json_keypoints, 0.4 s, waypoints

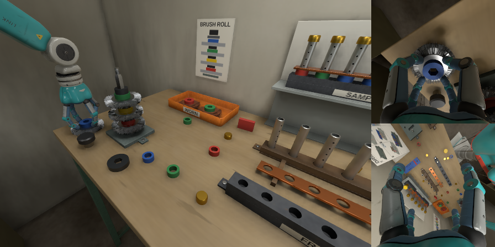R 354 -271 559, 0 0 -100, 0 100 0, 126, tips 0 -73 123, 72 0 123, 0 72 123, -72 0 123. L 410 551 28, 0 -1 -100, 100 7 0, 52, tips 0 33 123, 33 0 123, 0 -33 123, -33 0 123. Base. Head 28 31. Camera 156 42 302, 75 40 -52, 47 -88 0
{"right": {"points": [354.7, -270.6, 678.9, 354.4, -343.8, 559.0, 354.0, -197.7, 558.8], "thumb": [0.0, -72.6, 123.2], "index": [72.4, 0.0, 123.3], "middle": [0.0, 72.4, 123.3], "ring": [-72.4, 0.0, 123.3]}, "left": {"points": [410.6, 551.7, 147.9, 446.2, 553.1, 27.8, 374.4, 548.1, 28.0], "thumb": [0.0, 32.6, 123.1], "index": [32.8, 0.0, 123.3], "middle": [0.0, -32.8, 123.2], "ring": [-32.6, 0.0, 123.4]}, "base": [0.0, 0.0, 0.000], "head": [0.486, 0.549]}

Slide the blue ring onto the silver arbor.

{"right": {"points": [354.8, -270.4, 678.7, 354.5, -343.7, 558.9, 354.1, -197.6, 558.6], "ring": [-72.3, 0.0, 123.3]}, "left": {"points": [410.7, 552.7, 145.6, 441.2, 553.9, 25.5, 379.6, 549.6, 25.7], "thumb": [0.0, 27.6, 123.1], "index": [27.8, 0.0, 123.3], "middle": [0.0, -27.8, 123.2], "ring": [-26.6, 0.0, 123.4]}, "head": [0.483, 0.549]}
